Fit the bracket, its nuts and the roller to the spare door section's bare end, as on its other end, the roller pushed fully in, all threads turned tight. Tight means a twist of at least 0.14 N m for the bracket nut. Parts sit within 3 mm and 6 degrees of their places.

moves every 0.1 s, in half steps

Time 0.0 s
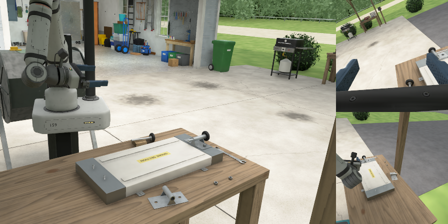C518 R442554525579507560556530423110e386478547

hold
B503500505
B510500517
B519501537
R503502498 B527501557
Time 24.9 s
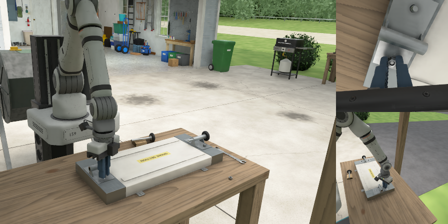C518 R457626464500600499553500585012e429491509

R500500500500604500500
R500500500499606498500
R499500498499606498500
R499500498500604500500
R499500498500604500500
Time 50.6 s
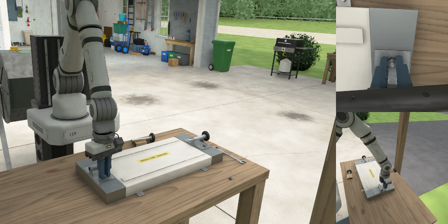C518 R457627464501600500430500429012e430492508

R498500501500500500509
hold
hold
R500500500500492500500
R500500500500454500500
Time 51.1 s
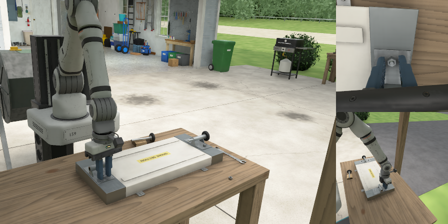C518 R457627464501600500431500427021e430492508

R500500500500412500500
R500500500498390501500
R500500500498386501500
R500498500500386500500
R500498500500386500500
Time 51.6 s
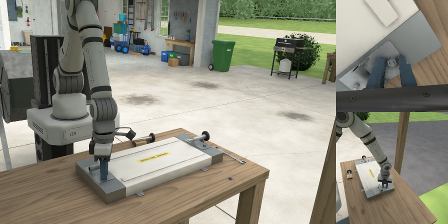C518 R457627464500600499508499400021e430492508

R498500501500386500500
R498500501500386500500
R500500500500388500500
R500500500500388500500
R500500500501386502500
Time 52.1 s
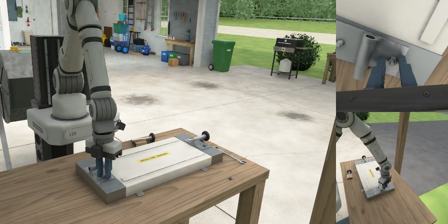C518 R457627464501600499594499466021e430492508

R500500500501386502500
R500500500500386500500
R500500500500386500500
R500498500500386500500
R500500500500388500500
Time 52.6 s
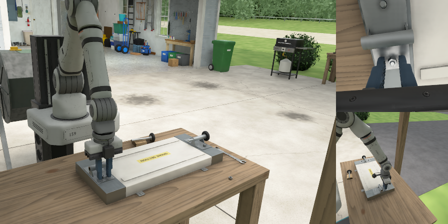C518 R457627464500600500576500565021e430492508

R500500500500388500500
R498500501500386500500
R500498500500386500500
R500498500500394500500
R500500500500432500500
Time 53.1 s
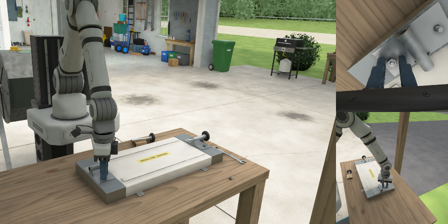C518 R457627464500600500493500600021e430492508

hold
hold
R500500500499500498486
hold
hold
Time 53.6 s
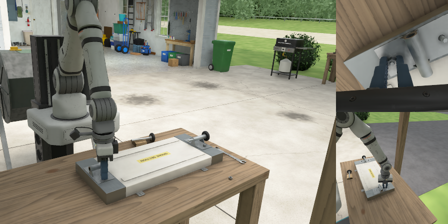C518 R457627464501600500473501596013e430492508

hold
R500498500500508500500
R500498500500544500500
R500498500500584500500
R500498500500604500500
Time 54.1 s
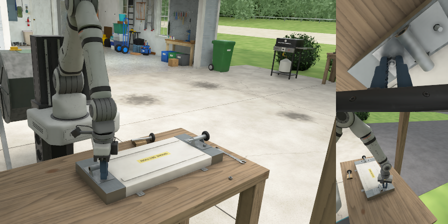C518 R457627464501600500504500600012e430492508

R500498500500606500500
R500498500500606500500
R500498500500608500500
R500498500500608500500
R500498500500608500500
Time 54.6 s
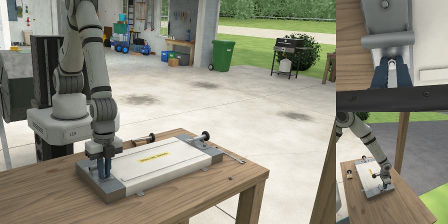C518 R457627464500600499586500552012e430492508

R500498500500608500500
R499498498500608500500
R499498498502606499500
R499498498499606498500
R499498498499608498500
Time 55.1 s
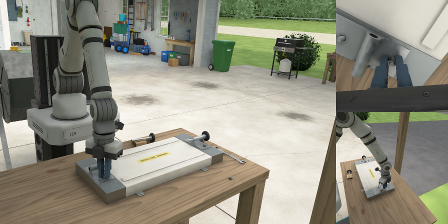C518 R457627464500600500590500457012e430492508

R497498499500608500500
R497498499500608500500
R497498499500608500500
R497498499500608500500
R497498499500604500500
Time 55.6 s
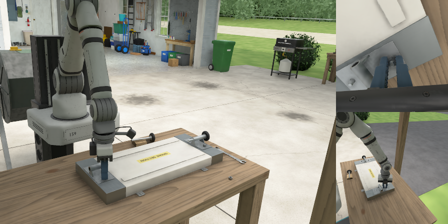C518 R457627464500600500513500401012e430492508

R497498499500590500500
R498498501500572500500
R498498501500558500500
R498498501500550500500
R498498501500542500500
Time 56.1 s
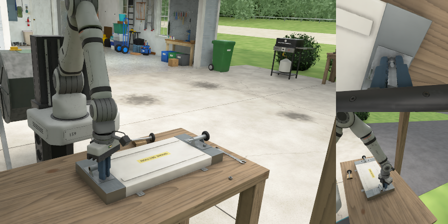C518 R457627464501600500454500411012e430492508

R498498501500532500500
R498498501500520500500
hold
hold
R498498501500502500510
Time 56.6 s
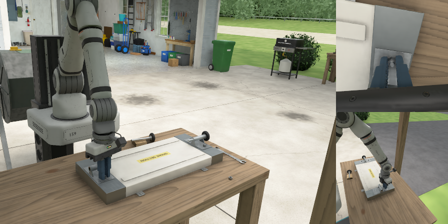C518 R457627464501600500438500421012e430492508

R498498501500502500509
hold
hold
hold
R502494499500498500500
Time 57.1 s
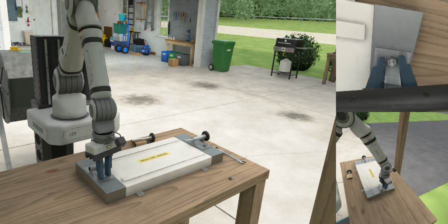C518 R457627464501600500438500422021e430492508

R505484502500492500500
R518472504500478500500
R533464507499462498500
R554464511499442498500
R568466515500426500500
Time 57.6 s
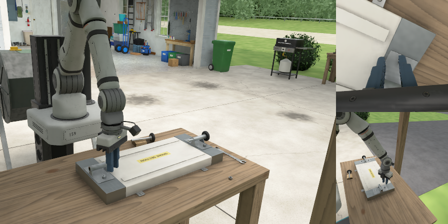C518 R463620466502600500461500408021e431489513

R581474519500416500500
R587482520500412500503
R588490522501410502500
R589494524503408501500
R591498523503408501500
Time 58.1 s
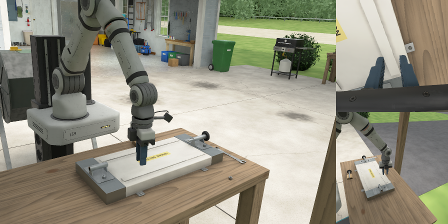C518 R486616472500600501541501409024e441491518

R592502522503410501500
R592506522503410501500
R593508524504410500500
R593508524503410498503
R593510524503408498500
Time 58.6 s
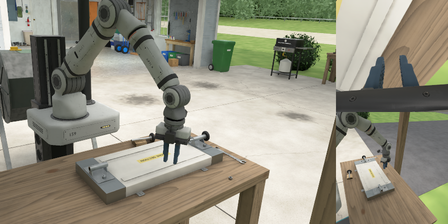C518 R513617478498600502597503478024e455500519

R595512523502408499500
R597516522502410499500
R598518523503410498500
R596520524503408498500
R595522523503408496500
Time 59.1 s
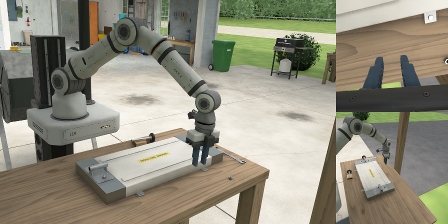C518 R539622485496600502581502559027e470514521

R595524523502410495503
R595528523500412496500
R592530522500416496500
R580530520500424496500
R563526515499436494500
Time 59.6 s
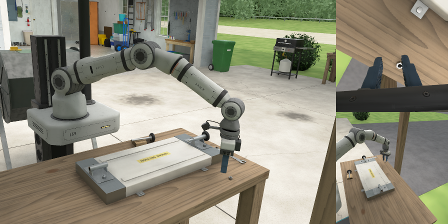C518 R561628490498600501524500597030e483534524

R543518511500456496500
R526512506498474497500
R514506504499488498500
R506502503499494498500
hold
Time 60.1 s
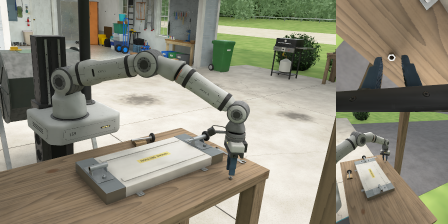C518 R568632492501600500500500600030e487541525

hold
hold
R500502500500492500500
R500504500500480500500
R500508500500464500500
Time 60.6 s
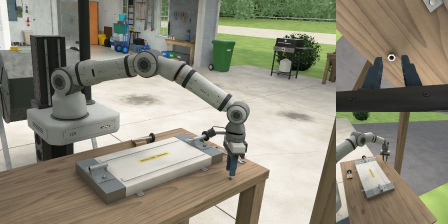C518 R568632492501600500493500600030e487542525

R502510499500450500500
R502512499501444502500
R502514499501446502497
R502516499500458500500
R502518499499472498497
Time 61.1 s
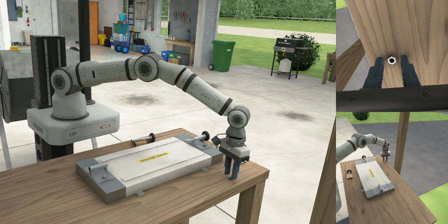C518 R569636492500600500448500585025e488545525

R500514500499486498500
R498510501500496500481
R500504500
R500502500
hold
hold
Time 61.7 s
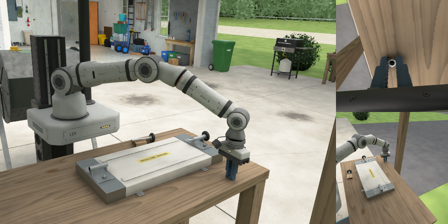C518 R569638492501600500445500583012e488546525

hold
R498496501
R496488500
R486474499500498500500
R473464497501496502500
R456456495501494502500
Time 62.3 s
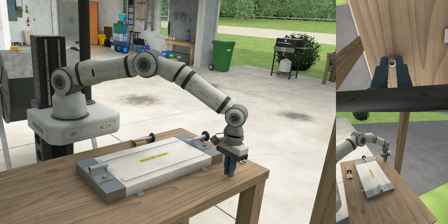C518 R566633492500600500444500583012e486540525

R442454494501494502500
R428454494502492503500
R418456493502492503500
R411458492501492502500
R404460492501492502500
